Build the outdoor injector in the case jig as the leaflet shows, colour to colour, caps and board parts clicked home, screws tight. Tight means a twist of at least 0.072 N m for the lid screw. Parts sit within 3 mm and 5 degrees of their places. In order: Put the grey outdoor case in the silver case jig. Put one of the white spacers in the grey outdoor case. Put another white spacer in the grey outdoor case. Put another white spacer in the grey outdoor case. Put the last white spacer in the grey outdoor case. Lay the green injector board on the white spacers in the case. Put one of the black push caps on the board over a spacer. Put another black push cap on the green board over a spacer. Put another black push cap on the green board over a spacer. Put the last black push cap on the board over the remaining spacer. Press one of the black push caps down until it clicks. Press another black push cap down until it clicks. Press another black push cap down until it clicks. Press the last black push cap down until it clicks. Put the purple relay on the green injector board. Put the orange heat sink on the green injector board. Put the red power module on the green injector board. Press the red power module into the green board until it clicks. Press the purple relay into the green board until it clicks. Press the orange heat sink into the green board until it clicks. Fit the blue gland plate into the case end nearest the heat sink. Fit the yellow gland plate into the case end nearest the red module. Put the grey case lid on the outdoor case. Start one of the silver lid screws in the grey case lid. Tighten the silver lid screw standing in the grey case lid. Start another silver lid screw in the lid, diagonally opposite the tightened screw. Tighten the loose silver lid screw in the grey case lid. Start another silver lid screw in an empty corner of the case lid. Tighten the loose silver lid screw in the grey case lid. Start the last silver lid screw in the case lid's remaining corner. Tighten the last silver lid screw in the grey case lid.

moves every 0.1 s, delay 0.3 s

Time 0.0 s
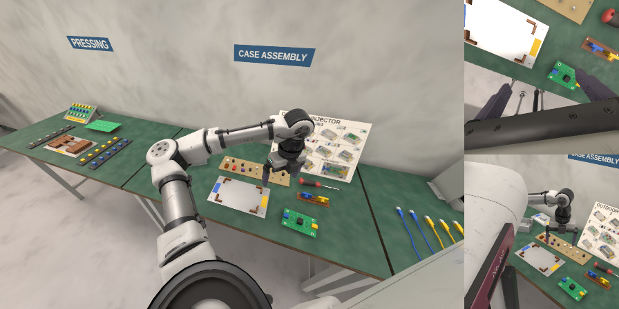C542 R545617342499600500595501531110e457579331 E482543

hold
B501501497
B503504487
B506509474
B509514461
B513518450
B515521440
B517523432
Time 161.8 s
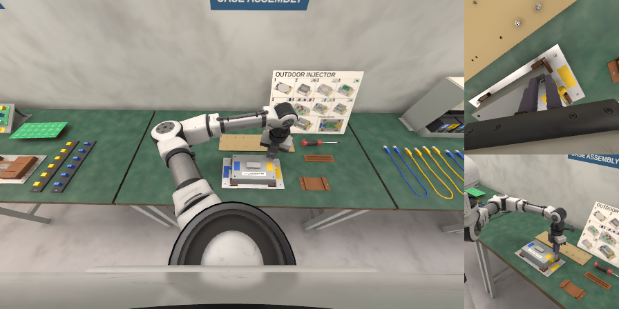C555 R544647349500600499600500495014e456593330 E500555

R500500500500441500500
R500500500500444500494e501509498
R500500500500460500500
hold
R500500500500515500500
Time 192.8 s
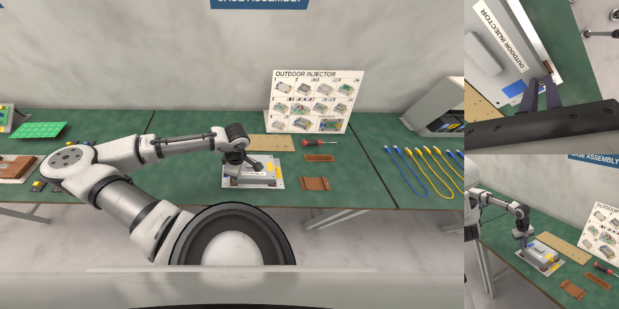C555 R504647325499600499489499401014e421578294 E500555

R500500500500441501500e501506501
R500500500500441501500
R500500500500441500500e499506498
R500500500501441500500
R500500500500441501500
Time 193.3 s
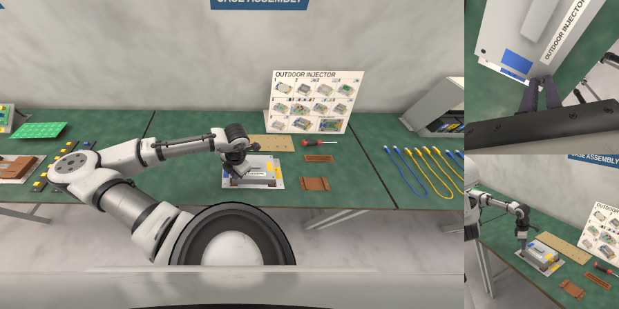C555 R504647325499600498581500441014e420582293 E500555

R500500500500441501500e501507501
R500500500500441500500
R500500500501442500500
R500500500500441500500e501508499
R500500500500444500494
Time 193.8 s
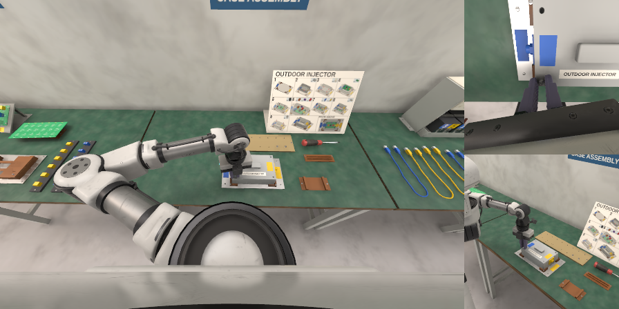C555 R504647325499600499592501540014e420585293 E500555

R500500500500460500500
R500500500
R500500500500515500500
R500500500500542500497e499491501
R500500500500556500500
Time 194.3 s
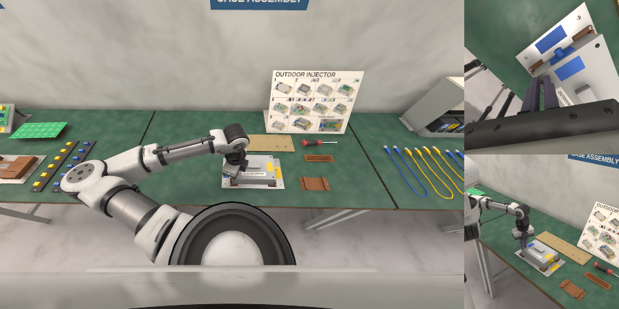C555 R504647325500600499540501592008e420589292 E500555

R500500500500559500500
R500500500500559500500e499489501
R500500500500559500500
R500500500499559500500
R500500500499559499500
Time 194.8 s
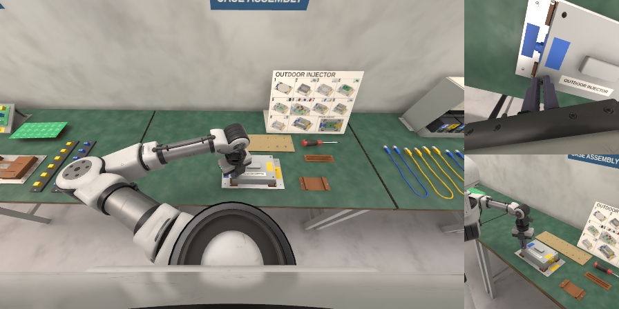C555 R504647325499600499596501528007e420585293 E500555

R500500500500559499500e499492499
R500500500500559499500
R500500500500559500500
R500500500500559500500e500493502
R500500500500559500500
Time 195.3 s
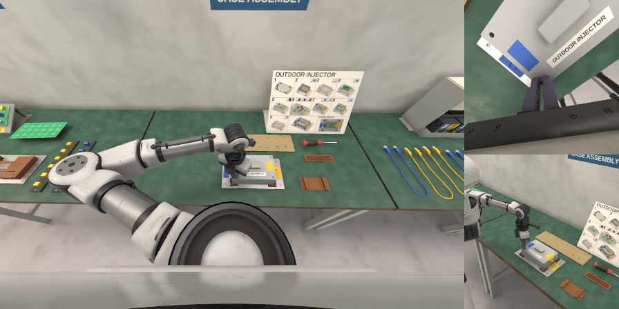C555 R504647326500600498565499424007e420581293 E500555

R500500500500559500500e500492501
R500500500500559499500
R500500500500559499500e501493500
R500500500500559500500
R500500500500559500500
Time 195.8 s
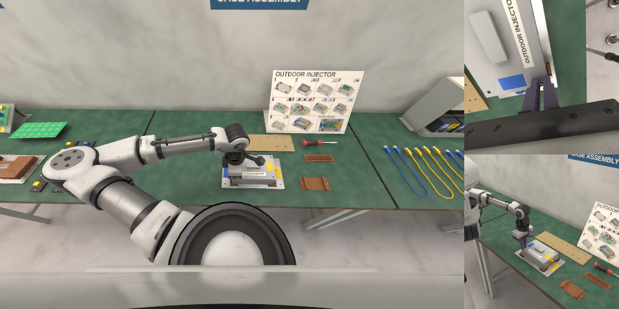C555 R504647325500600499467499406007e421577294 E500555

R500500500500559499500e501493500
R500500500499559499500
R500500500500559500500
R500500500500559500500
R500500500500559499500e501494500
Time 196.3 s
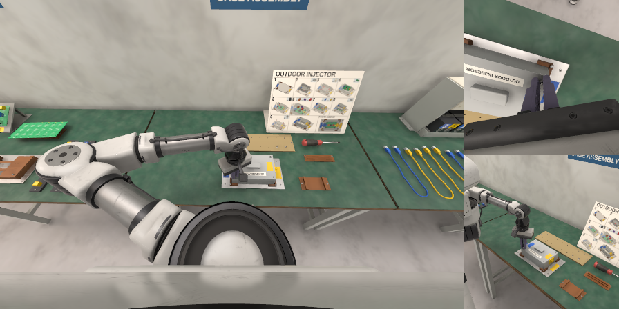C555 R504647325499600498404499472007e421574294 E500555

R500500500499556499506
R500500500500540500500
R500500500500518500500
R500500500500485500500
R500500500500458500500e499502499
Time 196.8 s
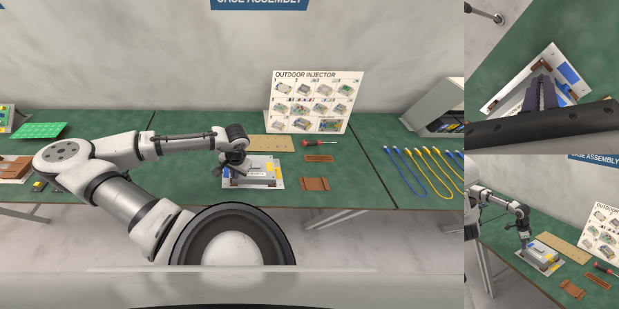C555 R504647325499600499421500561007e421572295 E500555

R500500500500444500500
R500500500500441500500
R500500501500441501500e499505500
R500500501500441501500
R500500500500441501500
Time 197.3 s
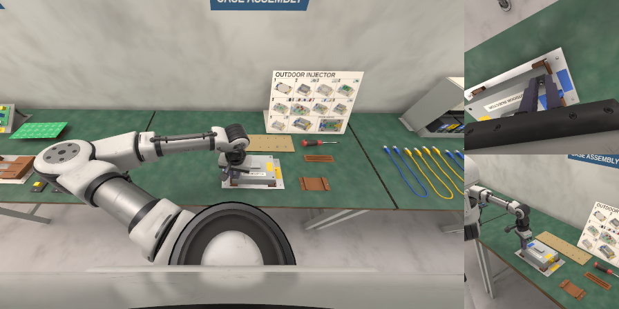C555 R504648325500600498400500501013e421574294 E500555

R500500500501441501500e500505500
R500500500501441501500
R500500500500441500500e500503499
R500500499500441500500
R500500499500441500500
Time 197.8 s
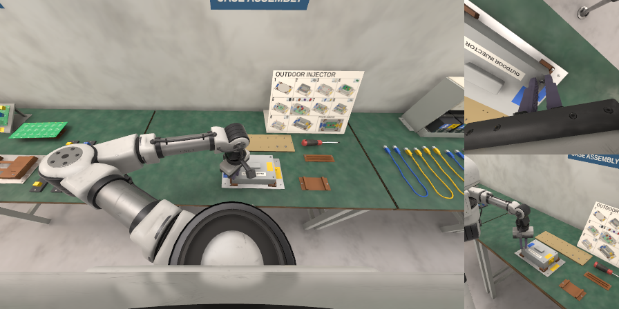C555 R504647326499600499459499409013e421576294 E500555

R500500500500441501500
R500500501500441501500e499507500
R500500500500441501500
R500500500500441500500e499506498
R500499500500441500500
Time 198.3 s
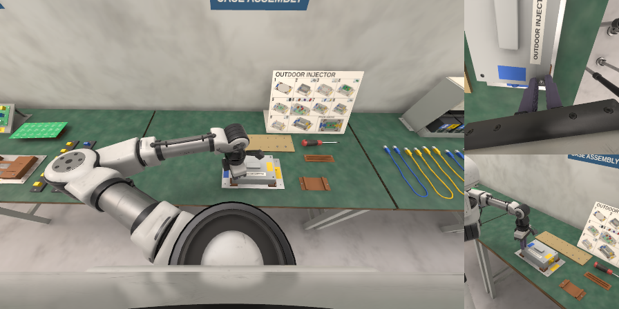C555 R504647326499600499549499413013e420580294 E500555

R500500500501441500500
R500500500500441501500e500507500
R500500500500441501500
R500500501500441501500
R500500500500441500500e501508499
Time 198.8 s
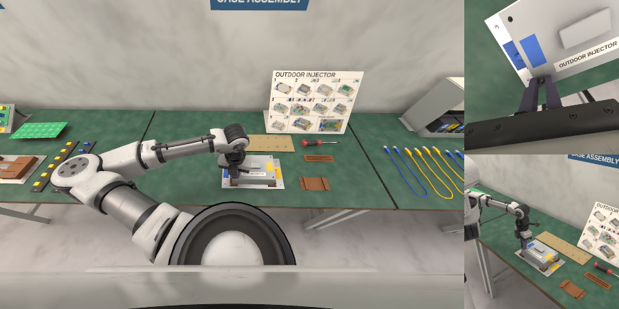C555 R504647325500600499600500499013e420584293 E500555

R500500500500441500500
R500500500500444500494
R500500500500460500500
R500500500500479500500e499501499
R500500500501492500497
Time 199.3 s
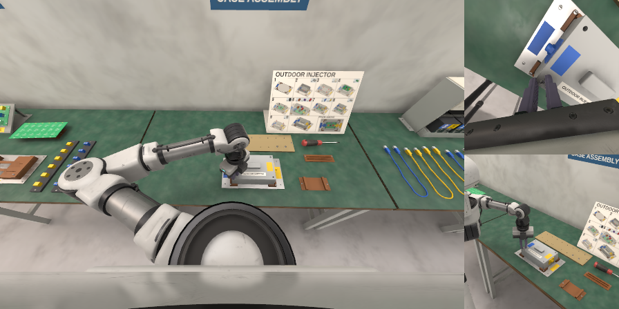C555 R504647326500600498552502585013e420589293 E500555

hold
hold
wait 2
R500500500500523500500
R500500500500546500500
R500500500500558500500e499489501
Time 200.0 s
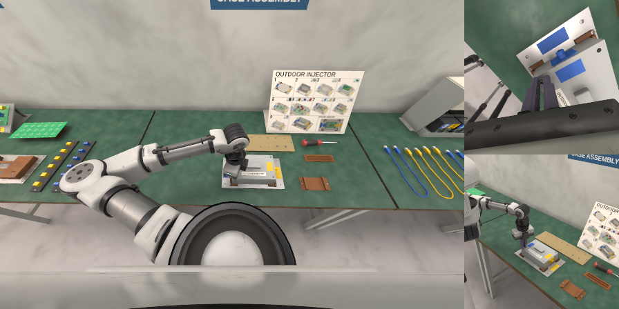C555 R504647326500600499534501594007e420589292 E500555

R500500500500559500500
R500500500500559500500
R500500500499559500500
R500500499499559500500e499491501
R500500499500559500500
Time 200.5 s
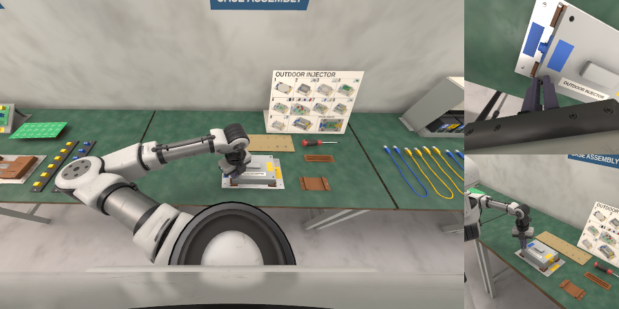C555 R504647326499600499592501538007e420585293 E500555

R500500499500559499500
R500500500500559499500e500490500
R500500500500559500500
R499500500500559500500
R499500500500559500500
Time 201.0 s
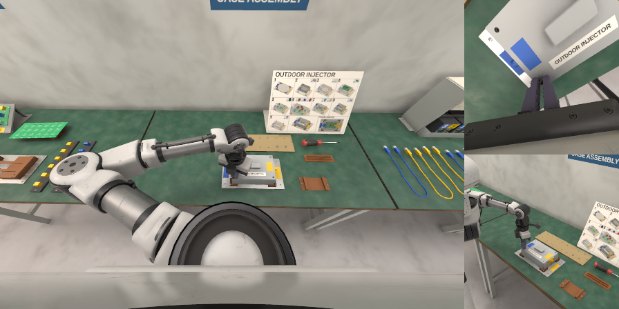C555 R504647325500600499579499439008e420581293 E500555

R499500500500559500500
R499500501500559500500e500491501
R499500501500559500500
R499500501500559500500
R499500501500559500500e502493502
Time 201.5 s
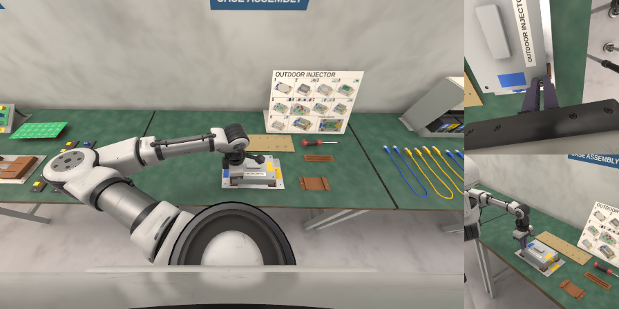C555 R504647325500600499487499401007e420578294 E500555

R500500501500559500500
R500500501500559500500
R500500500500559499500e501494500
R500500500500559499500
R500500500500559499500
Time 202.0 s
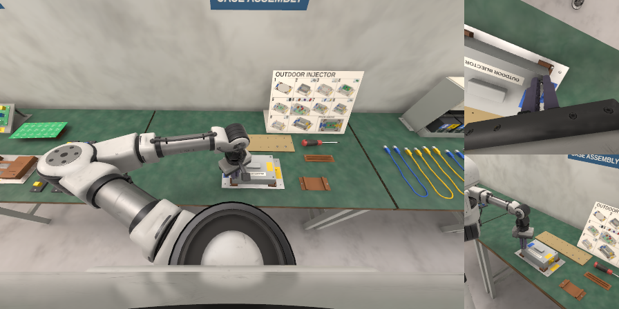C555 R504647325499600498404499472007e421575294 E500555

R500500500500556500506e502494502
R500500500500540500500
hold
R500500500500485500500
R500500500500458500500
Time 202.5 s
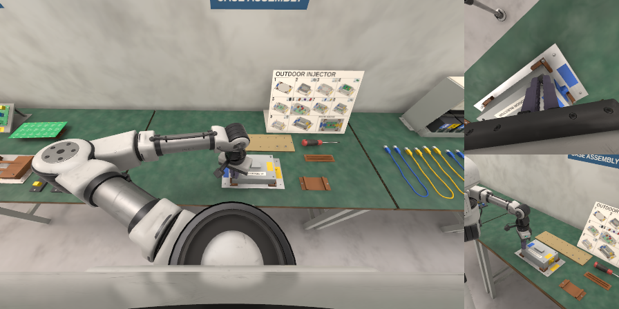C555 R504647325499600499418500558007e422571295 E500555

R500500501500444500500e499504499
R500500501500441500500
R500500500500441500500
R500500500501441501500
R500500500500441501500e501503501
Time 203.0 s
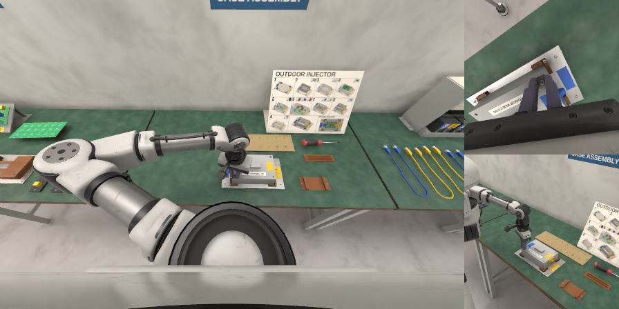C555 R504647326499600498401499511013e421573294 E500555

R500500500500441501500
R500500500500441500500
R500500500501441500500
R500500500500441501500e499505500
R500500499500441501500
